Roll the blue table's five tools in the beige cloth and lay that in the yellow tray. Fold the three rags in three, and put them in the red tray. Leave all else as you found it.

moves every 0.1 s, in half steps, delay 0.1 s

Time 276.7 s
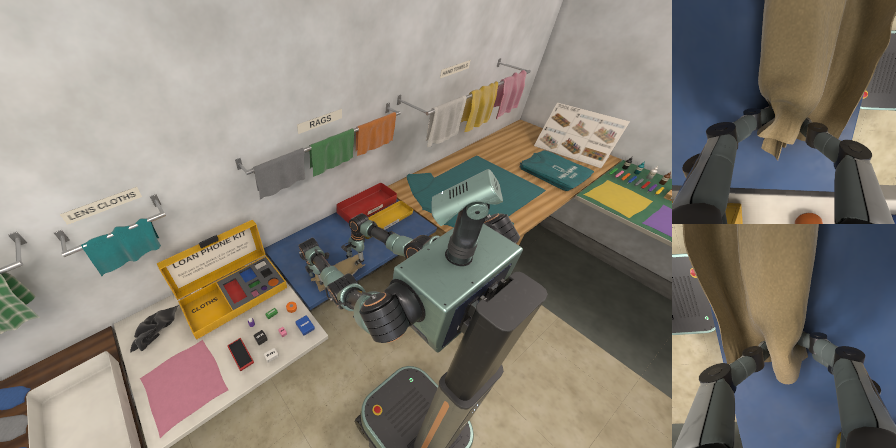C544 R515820521491599494441500580029t500482646i512515647m488540647e576748470 L473820493510599507559500420032t500520646i512487647m488455646e503743420

Rt500507499i500493499 L501500498t500494500i500507500m500500501
Rt500506499i500493499 L501500498t500495500i500507499
Rt500506500 Lt500494500i500507499
R503502497t500505500i500493499 L501502498t500497499i500504498m500501500
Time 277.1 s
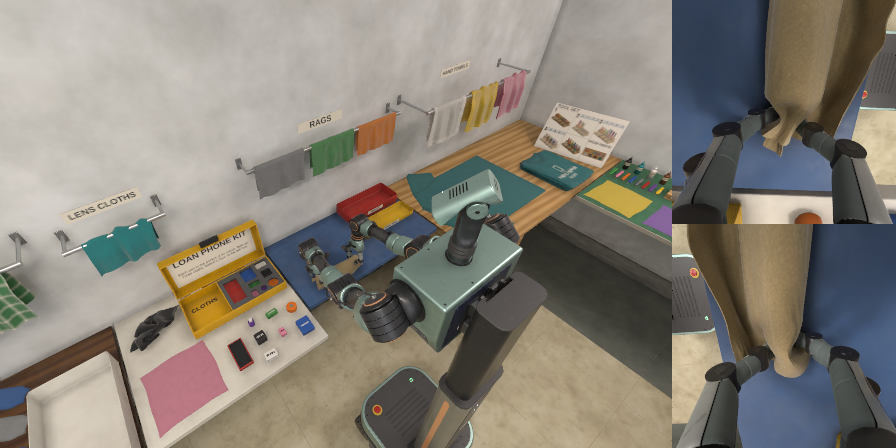C544 R515820521491599494441500580023t500486646i512512648m488540647e576748470 L473820493510599507559500420028t500518646i512490648m488456647e503743420

Rt500506500i500492499 Lt500489496i500510496m500508500
Rt500505498i500494498m500497500 Lt500482492i500516493m500515499
Rt500514494i500488495m500489499 Lt500478489i500520491m500519498
Rt500521489i500482491m500482497 Lt500481491m500516498
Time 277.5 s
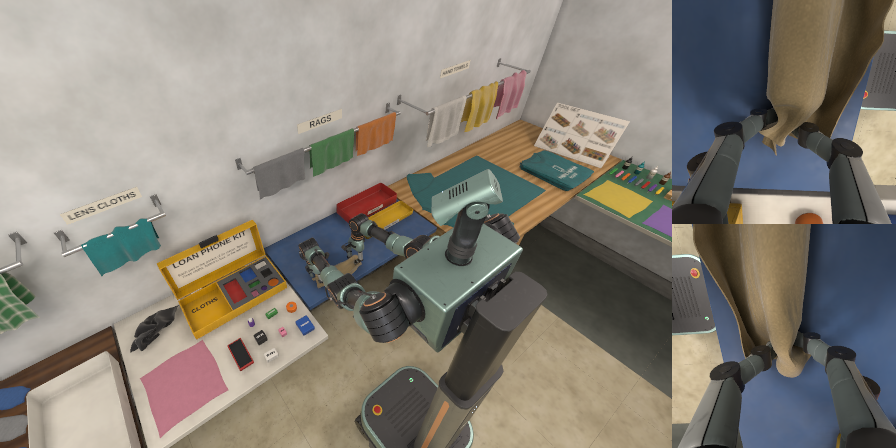C544 R515820521491599493441500580015t500491645i512511648m488535646e576748470 L473820493510599507559500420011t500509643i512492647m488470645e503743420

R503502497t500521489i500480491m500482497 Lt500482491i500521491m500511498
Rt500520489i500479490m500487497 Lt500482492i500522491m500506499
Rt500519490i500478490
Ri500477490 L501502496t500482491i500524490m500504499
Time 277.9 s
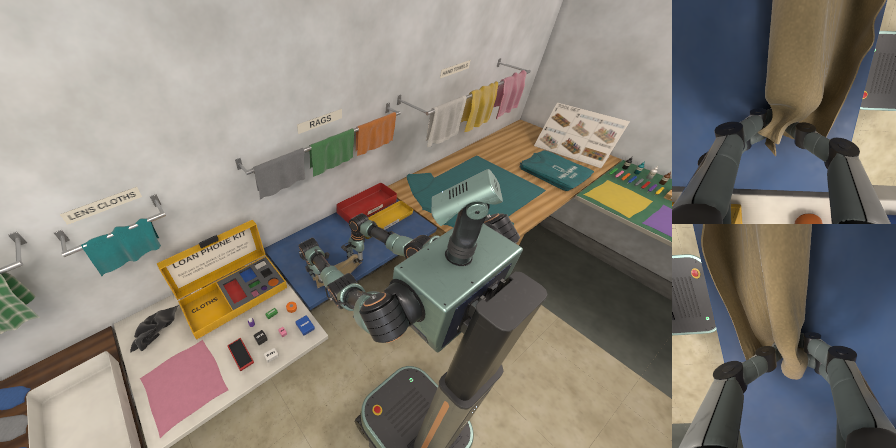C544 R515820521491599493441500580004t500495644i512512648m488520643e576748470 L473820493510599508559500420007t500508644i512491648m488476644e503743420

Rt500518490m500498500 Lt500481491m500504499
Rt500518490i500476490 Li500525489m500505499
Rm500498500
Lt500480490
Lm500505499
Rt500518490i500475489 L501502496
hold
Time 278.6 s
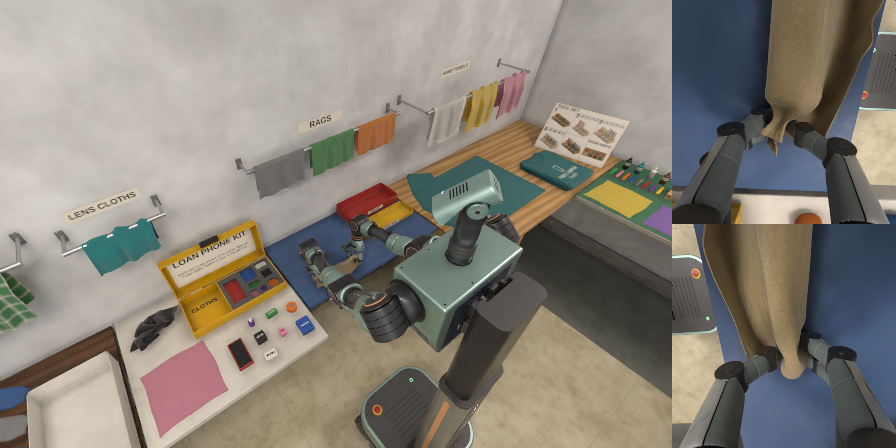C544 R515820521491599493441500580003t500496643i512512648m488519644e576748470 L473820493510599508559500420006t500508644i512491649m488477644e503743420

hold
Lt500480489
hold
Rt500519490
hold
Ri500474489m500498500
L500502498
Rm500497499
R502502500t500519489
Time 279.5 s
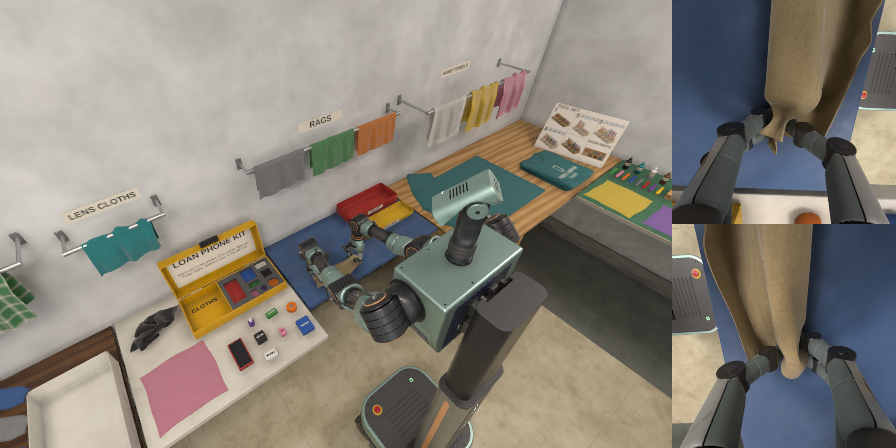C544 R515820521491599493441500580002t500497644i512513649m488519644e576748470 L473820493510599507559500420006t500508645i512491649m488478644e503743420

Rm500497499
Ri500473488
hold
hold
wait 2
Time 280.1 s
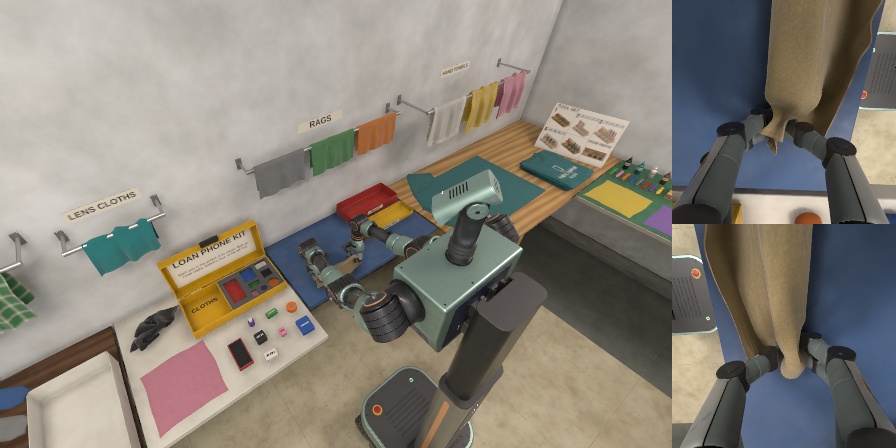C544 R515820521491599493441500580002t500497644i512513649m488519644e576748470 L473820493510599507559500420006t500508645i512491649m488478644e503743420

hold
hold
hold
hold
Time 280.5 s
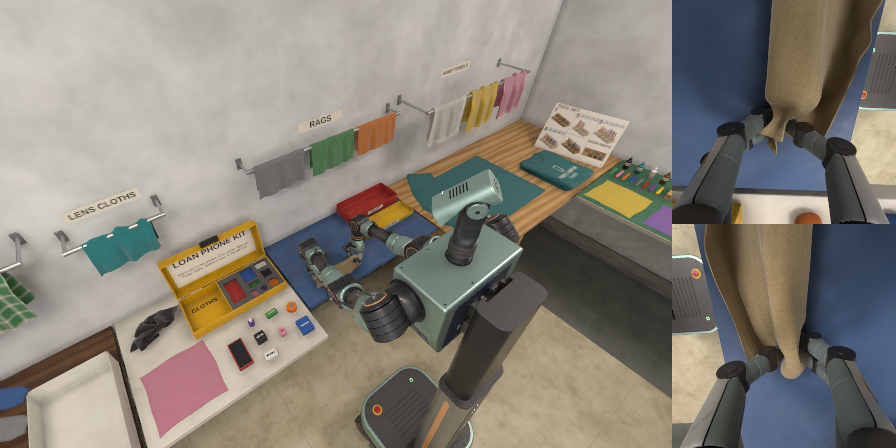C544 R515820521491599493441500580002t500497644i512513649m488519644e576748470 L473820493510599507559500420006t500508645i512491649m488478644e503743420

hold
hold
hold
hold
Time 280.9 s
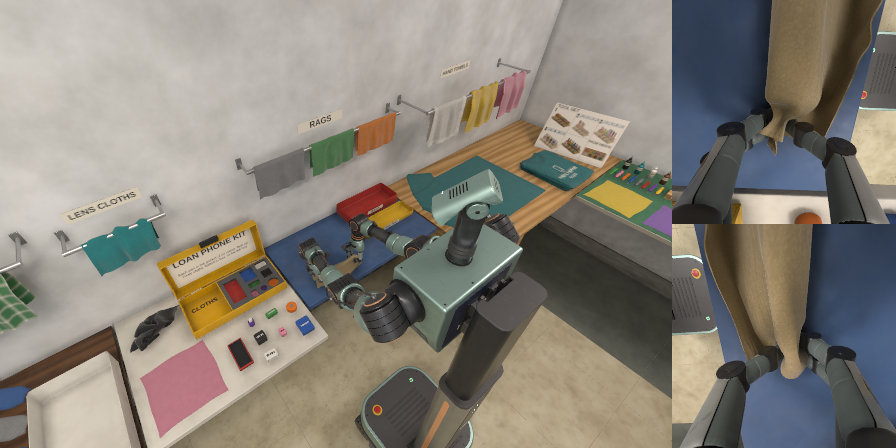C544 R515820521491599493441500580002t500497644i512513649m488519644e576748470 L473820493510599507559500420006t500508645i512491649m488478644e503743420

hold
hold
hold
hold
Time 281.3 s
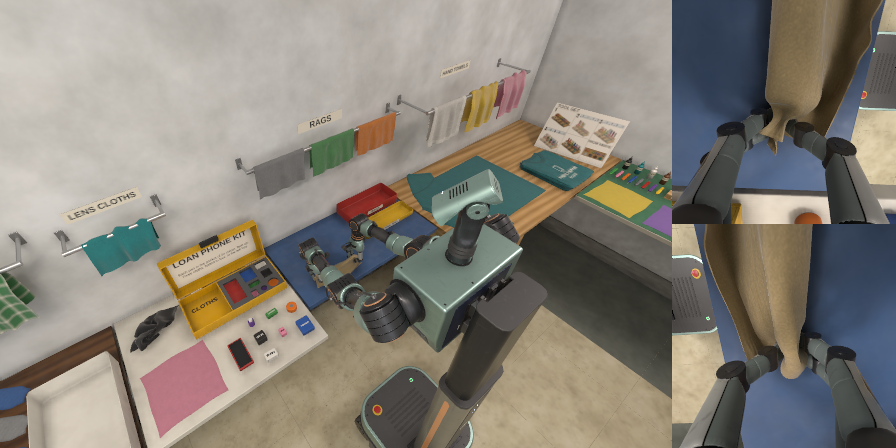C544 R515820521491599493441500580002t500497644i512513649m488519644e576748470 L473820493510599507559500420006t500508645i512491649m488478644e503743420

hold
hold
hold
hold
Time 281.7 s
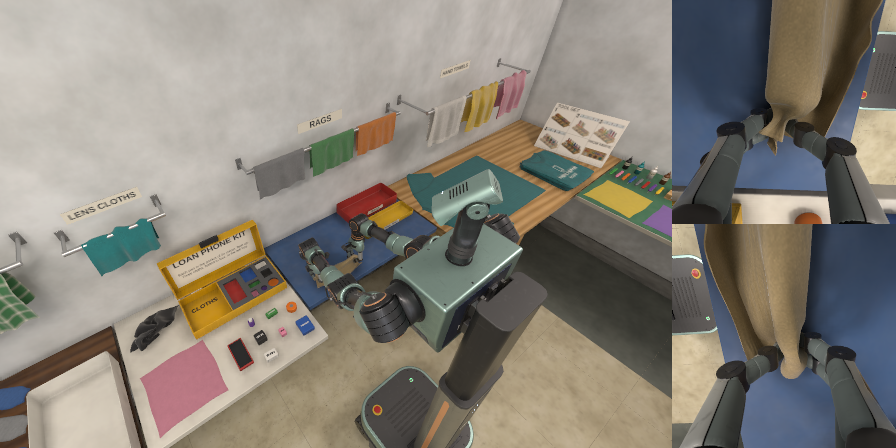C544 R515820521491599493441500580002t500497644i512513649m488519644e576748470 L473820493510599507559500420006t500508645i512491649m488478644e503743420

hold
hold
hold
hold
